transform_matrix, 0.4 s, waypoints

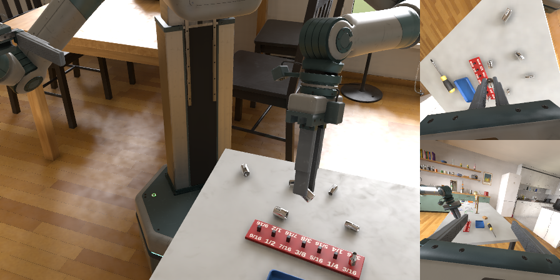R 485 -493 1089, 84 54 -7, 55 -84 0, 128. L 682 -67 878, 33 -23 -92, -46 81 -37, 19. Camera 1164 -425 1373, -78 29 -56, 35 94 -1
right matrix: 0.059 0.546 0.836 0.485 0.039 -0.838 0.544 -0.493 0.998 0.001 -0.071 1.089; gripper: 0.128
left matrix: -0.826 -0.460 0.327 0.682 -0.542 0.808 -0.231 -0.067 -0.158 -0.368 -0.916 0.878; gripper: 0.019

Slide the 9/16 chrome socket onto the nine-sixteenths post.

right matrix: 0.058 0.546 0.836 0.485 0.040 -0.838 0.544 -0.493 0.998 0.002 -0.070 1.089
left matrix: -0.674 -0.682 0.284 0.681 -0.732 0.568 -0.375 -0.084 0.095 -0.461 -0.882 0.882; gripper: 0.000
